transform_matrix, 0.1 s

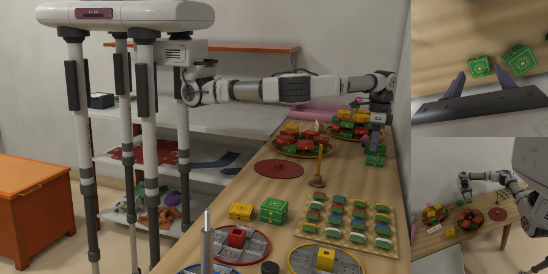R 844 120 70, 0 0 -100, 12 99 0, 67. Base. Camera 654 -1218 479, -29 91 -30, 95 31 1
matrix: -0.993 0.116 -0.003 0.844 0.116 0.993 -0.002 0.120 0.003 -0.002 -1.000 0.070; gripper: 0.067
base: 0.000 0.000 0.000

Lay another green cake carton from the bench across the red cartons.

matrix: -0.995 0.097 0.004 0.855 0.097 0.995 -0.010 0.117 -0.005 -0.010 -1.000 0.058
